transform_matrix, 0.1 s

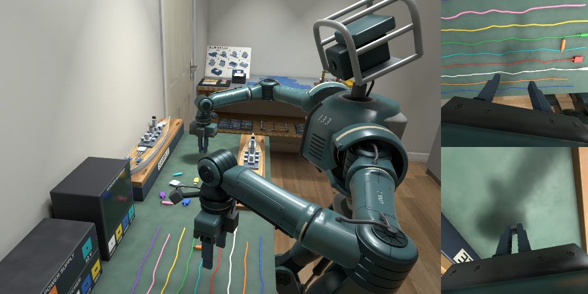R 519 -340 52, 0 -1 -100, -98 19 0, 12. L 380 381 152, 1 0 -100, -29 -96 0, 59. Base. Camera 322 923 655, 9 -90 -42, -99 -11 3
right matrix: -0.193 -0.981 -0.003 0.519 -0.981 0.193 -0.006 -0.340 0.007 0.002 -1.000 0.052; gripper: 0.012
left matrix: 0.957 -0.291 0.009 0.380 -0.291 -0.957 -0.001 0.381 0.009 -0.002 -1.000 0.152; gripper: 0.059
base: 0.000 0.000 0.000

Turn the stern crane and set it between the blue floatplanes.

right matrix: 0.103 -0.995 -0.009 0.500 -0.995 -0.103 -0.002 -0.313 0.001 0.009 -1.000 0.056; gripper: 0.009
